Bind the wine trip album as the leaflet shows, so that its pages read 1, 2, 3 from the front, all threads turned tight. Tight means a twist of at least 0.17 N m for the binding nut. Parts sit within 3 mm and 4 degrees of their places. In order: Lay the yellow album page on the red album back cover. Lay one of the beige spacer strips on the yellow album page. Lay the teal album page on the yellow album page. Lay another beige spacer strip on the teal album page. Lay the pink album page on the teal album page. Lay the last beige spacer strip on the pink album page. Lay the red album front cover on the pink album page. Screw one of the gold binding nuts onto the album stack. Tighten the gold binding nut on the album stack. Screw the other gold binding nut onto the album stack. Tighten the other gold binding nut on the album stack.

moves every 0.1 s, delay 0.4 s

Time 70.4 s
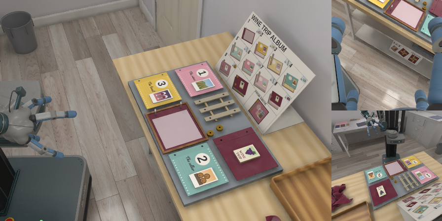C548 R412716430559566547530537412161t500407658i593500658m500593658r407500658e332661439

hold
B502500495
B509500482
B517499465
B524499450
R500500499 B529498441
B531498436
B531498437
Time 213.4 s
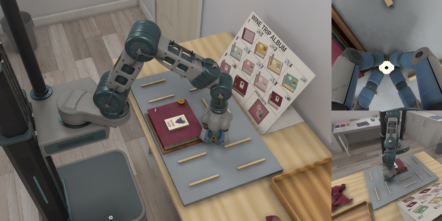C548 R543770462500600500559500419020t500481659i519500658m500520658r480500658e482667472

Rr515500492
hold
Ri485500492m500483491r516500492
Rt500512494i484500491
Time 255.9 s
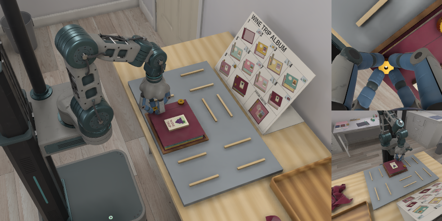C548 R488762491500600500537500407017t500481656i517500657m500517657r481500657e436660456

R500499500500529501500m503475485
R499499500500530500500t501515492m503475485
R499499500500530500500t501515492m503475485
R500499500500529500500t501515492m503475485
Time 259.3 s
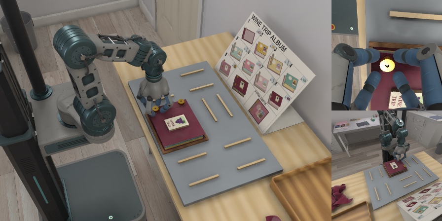C548 R488761491500600501599500484038t500471658i528500657m500528657r472500657e435660455

hold
R501502501500501500500t500506499i496500500m500496500r504500500
R501503502500502500500t500506499
R500502502500503500500t500505500r504500500
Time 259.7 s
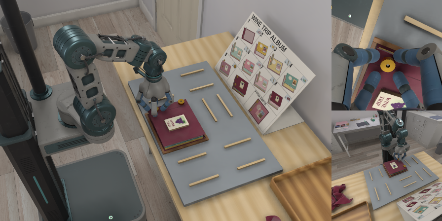C548 R488761491500600501600500499038t500471658i528500657m500528657r472500657e435660455

R500501501500503500500t500504500i496500500m500496500r505500500
R500500500500502500500t500504500i496500500m500496500
R500500500500502500500t500505500i496500500r504500500
R500500500500502500500t500504500i496500500m500496500r505500500
R500500500500503500500t500499500i496500500m500496500
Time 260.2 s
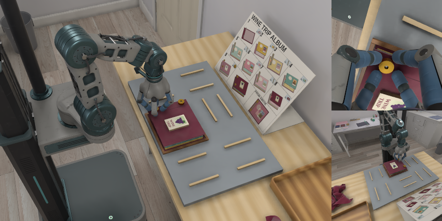C548 R488762491500600501600500496029t500477657i525500657m500525657r476500657e436660456

R501500500500504500500i496500501r499500500
R500500500500506500500t500505498i496500498m500496498r505500497
R500501500500514500500t500513495i486500493m500487493r515500492
R500501500500523500500t500515493i482500489m500483490r521500489
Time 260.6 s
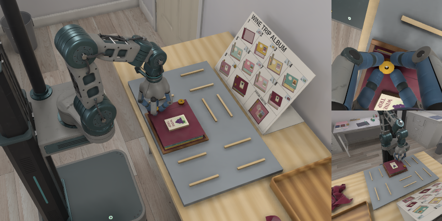C548 R488762491500600501600500493022t500481658i520500657m500521657r480500658e436660456

R500500500500528500500t500514493i481500489m500482490r521500489
R500500500500529500500t500513494i483500491m500483492r519500491
R500499500500529501500i482500490m500482491r520500490
R500499500500528501500i483500491m500484492r518500491
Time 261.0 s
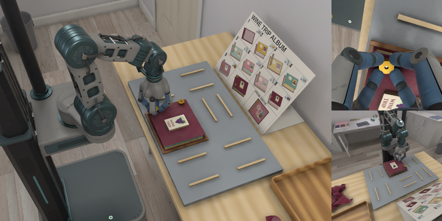C548 R488762491500600501597500477019t500481657i519500657m500519657r481500657e436660456

R500500500500529500500t500514493i481500489m500480489r521500488
R500500499500528500500t500516491i478500487m500478487r524500486
R500500500500521500500t500517490i476500485m500475485r526500484
R500500500500514500500
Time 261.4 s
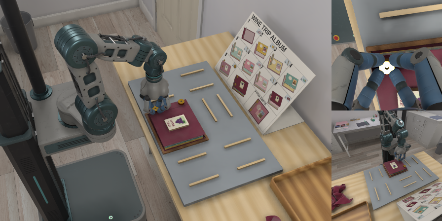C548 R488762491499600501580501440019t500482657i518500657m500519657r481500657e436660456

R500499500500511500500t500517491r526499485
R500499500500510500500
R500499499500510500500
R500499499500510500500
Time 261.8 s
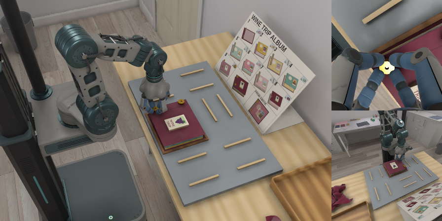C548 R488762491500600501555501416018t500482657i518500657m500519657r481500657e436660456

R500500500500510500500
R500500500500511500500
R500499500500511500500
R500499499500510500500
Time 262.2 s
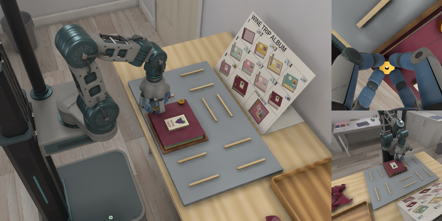C548 R488762491500600501543501410018t500482657i518500657m500519657r481500657e436660456

R500500499500510500500
R500500499500512500500
R500499500500519500500e502499497
R500499500500525500500
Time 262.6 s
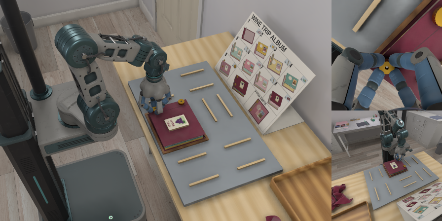C548 R488762491500600501529501404018t500482657i518500657m500519657r481500657e436660457

R500500499500529500500
R501500500500530500500
R500499500500530500500
R499500499500529500500t500513494i480499489m499476487r524499487
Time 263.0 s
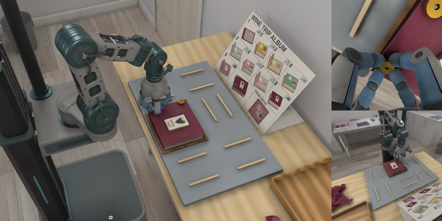C548 R488762491500600500508500400019t500482657i518500656m500519657r481500657e437660456

R500500500500529500500t500510495i484499491m499481490r519499490
R500499500500527500500t500511495i483499491m499481490
R500500500500521500500t500513494i480499489m499478488r522499488
R500500500500514500500t500515492i477499487m499476486r525499485
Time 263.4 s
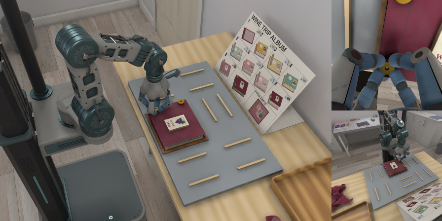C548 R488762491500600500466500406017t500483656i518500656m500519657r482500657e437660456

R500500500500510500500t500516491i476499486m499475485r526499484
R500500500500497500500m499475485
Rm499475485
hold
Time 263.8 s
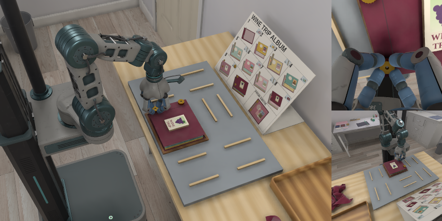C548 R488762491500600501437500422018t500482657i518500656m500519657r481500657e436660456

hold
hold
Rt500509496i486500493m499485493r515500493
Rt500501499i499500499m500499499r501500499
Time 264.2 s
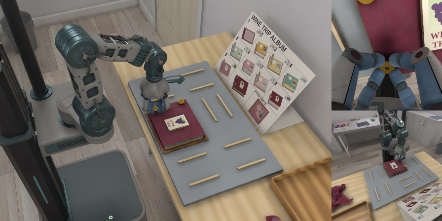C548 R488762491500600501439500421019t500482657i519500656m500520657r481500657e436660456

Rt500498500i502500500m500502500r498500500
Rt500496500i504500500m500504500r496500500
Rt500490500i509500500m500509500r491500500
Rt500476500i523500500m500523500r477500499
Rt500472500i527500500m500526500r473500499
Rt500480500i521500500m500520500r479500500
Ri511500500m500510500
hold
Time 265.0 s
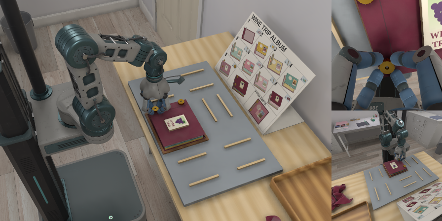C548 R488762491500600501438500421033t500475657i525500657m500526657r475500657e436660456

hold
hold
R500496500
R500488500
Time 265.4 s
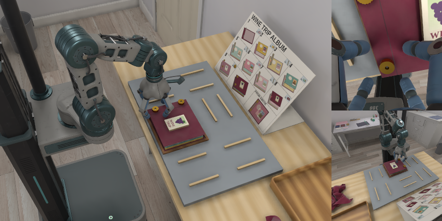C548 R488762491500600501438500422080t500451657i549500657m500549657r451500657e436660456

R500480500500499499500
R502473501500498498500
R503471502501495496500
R505474504502491492500
R506478504503488489500
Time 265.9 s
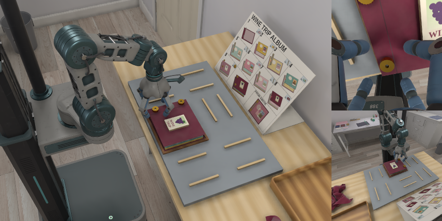C548 R488758491500600501438501421080t500450657i549500657m500549657r451500657e434660454

R506480504503487488500
R506481504503487488500
R507480505503488488500
R507480505504488488500
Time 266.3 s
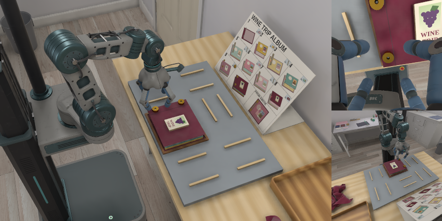C548 R490747492509600504447508416080t500450657i549500657m500549657r451500657e427661449

R507480504504487488500
R507480504503487488500
R507480505503488488500
R507482504503488489500
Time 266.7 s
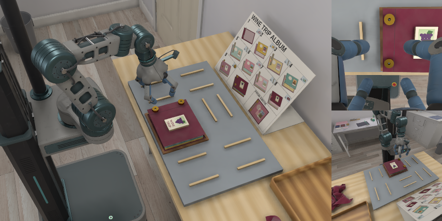C548 R493738495525596512466520408080t500450657i549500657m500549657r451500657e420664442

R506484503503489490500
R505487503503492492500
R503491502502495494500
R502494501501497496500
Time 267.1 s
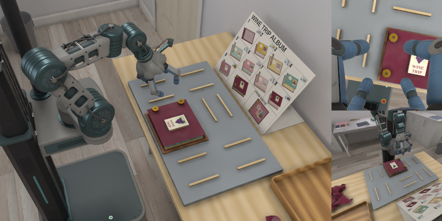C548 R496730497538590523488529405080t500450657i549500657m500549657r451500657e414667438

hold
hold
hold
hold
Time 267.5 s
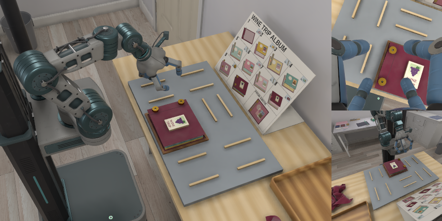C548 R498725498545584530502533405080t500450657i549500657m500549657r451500657e410668437

hold
hold
hold
hold
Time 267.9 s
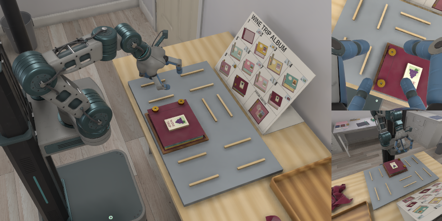C548 R498724498545584530502533406080t500450657i549500657m500549657r451500657e410668437

hold
hold
hold
hold
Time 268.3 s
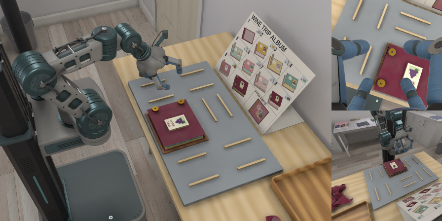C548 R498724498545584530502533406080t500450657i549500657m500549657r451500657e410668437

done
